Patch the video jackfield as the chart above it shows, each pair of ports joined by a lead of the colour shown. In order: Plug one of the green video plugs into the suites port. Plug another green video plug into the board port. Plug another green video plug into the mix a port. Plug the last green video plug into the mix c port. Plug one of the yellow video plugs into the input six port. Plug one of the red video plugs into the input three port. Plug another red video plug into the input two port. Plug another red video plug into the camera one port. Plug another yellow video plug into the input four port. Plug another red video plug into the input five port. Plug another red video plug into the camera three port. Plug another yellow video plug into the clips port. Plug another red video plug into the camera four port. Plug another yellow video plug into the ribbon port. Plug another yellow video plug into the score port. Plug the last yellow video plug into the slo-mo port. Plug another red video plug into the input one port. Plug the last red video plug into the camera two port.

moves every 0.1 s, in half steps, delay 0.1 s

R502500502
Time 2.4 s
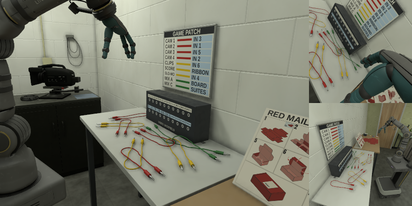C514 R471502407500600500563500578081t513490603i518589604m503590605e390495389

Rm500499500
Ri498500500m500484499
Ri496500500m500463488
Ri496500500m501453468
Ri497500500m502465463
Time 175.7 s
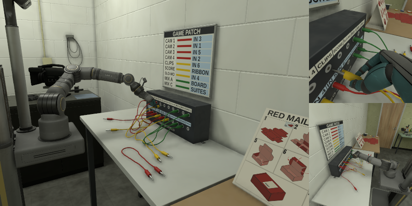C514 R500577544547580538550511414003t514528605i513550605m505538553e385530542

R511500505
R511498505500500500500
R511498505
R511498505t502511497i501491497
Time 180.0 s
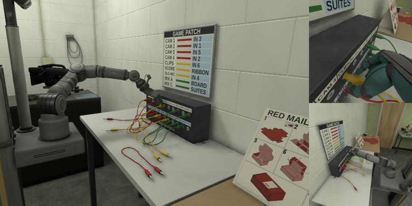C514 R505571550539580545565511425017t513519604i513560605m505536562e390524537

R444478517502438502500
R438494522503436504500e486408407
R435504529501434504500
R435512531501434504500
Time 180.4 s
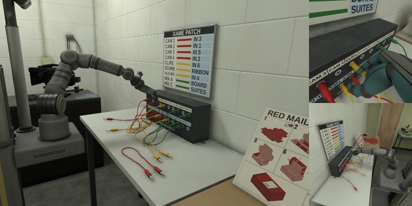C514 R494569553519580557587513452017t513519605i513560605m505536562e387508522

R436516535500434502500
R434518537500434502500
R433518539500432500500
R433520539502432500500
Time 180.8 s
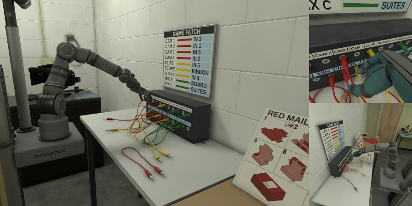C514 R482572560496580559598514488017t513519605i513560605m505536562e391500508

R433522541502432498500
R433526541504434497500
R433528543503434496500
R433532543503434496500
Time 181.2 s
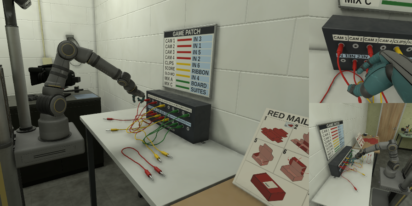C514 R470576567475580555596513526017t513519605i513560605m505536562e394500504

R433534543505434495500
R433536543507434495500
R433538543507434495500e525522535
R433540545509434495500e526528541
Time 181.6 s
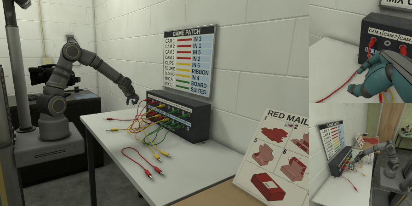C514 R458582574458579544580509560017t513519605i513560605m505536562e398502507

R433542545509434495500
R433544545510436497500
R435546543508436499500
R437548541508438501500
